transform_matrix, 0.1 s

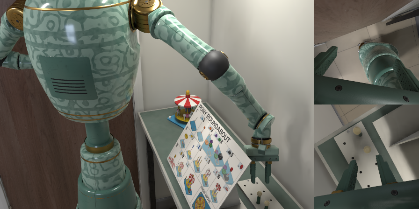R -147 -659 98, -34 -5 -94, -17 99 0, 37. L 235 199 177, 21 -3 -98, -12 -99 0, 110. Base. Camera -1083 -504 866, 87 19 -46, 20 -98 -4
right matrix: -0.927 -0.167 -0.336 -0.147 -0.158 0.986 -0.053 -0.659 0.340 0.004 -0.940 0.098; gripper: 0.037
left matrix: 0.971 -0.115 0.211 0.235 -0.112 -0.993 -0.026 0.199 0.212 0.001 -0.977 0.177; gripper: 0.110
base: 0.000 0.000 0.000

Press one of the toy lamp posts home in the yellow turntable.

right matrix: -0.933 -0.183 -0.309 -0.188 -0.173 0.983 -0.058 -0.673 0.315 -0.001 -0.949 0.109
left matrix: 0.971 -0.115 0.210 0.235 -0.112 -0.993 -0.025 0.199 0.212 0.001 -0.977 0.177
